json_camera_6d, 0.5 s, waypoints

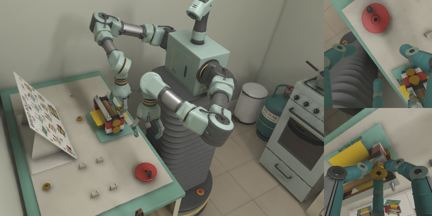R -197 0 1331, -9 77 63, -50 51 -70, 21, tips 0 -17 147, 17 10 146, -16 10 147. L -61 94 1134, -9 77 63, -86 25 -44, 78, tips 0 47 146, 40 -24 147, -41 -23 147. Base. Camera 1847, 9 -77 -63
{"right": {"position": [-0.197, 0.000, 1.331], "rotation": [0.862, 0.380, -0.335, -0.498, 0.514, -0.698], "gripper": 0.021, "thumb": [0.000, -0.017, 0.147], "index": [0.017, 0.010, 0.146], "middle": [-0.016, 0.010, 0.147]}, "left": {"position": [-0.061, 0.094, 1.134], "rotation": [0.497, 0.585, -0.641, -0.863, 0.253, -0.438], "gripper": 0.078, "thumb": [0.000, 0.047, 0.146], "index": [0.040, -0.024, 0.147], "middle": [-0.041, -0.023, 0.147]}, "base": [0.000, 0.000, 0.000]}

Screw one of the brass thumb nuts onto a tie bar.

{"right": {"position": [-0.199, 0.010, 1.339], "rotation": [0.862, 0.380, -0.336, -0.498, 0.514, -0.698], "gripper": 0.007, "thumb": [0.000, -0.006, 0.141], "index": [0.003, 0.002, 0.139], "middle": [-0.002, 0.001, 0.139]}, "left": {"position": [-0.060, 0.094, 1.134], "rotation": [0.497, 0.584, -0.642, -0.863, 0.254, -0.437], "gripper": 0.078, "thumb": [0.000, 0.047, 0.146], "index": [0.041, -0.024, 0.147], "middle": [-0.041, -0.024, 0.147]}, "base": [0.000, 0.000, 0.000]}
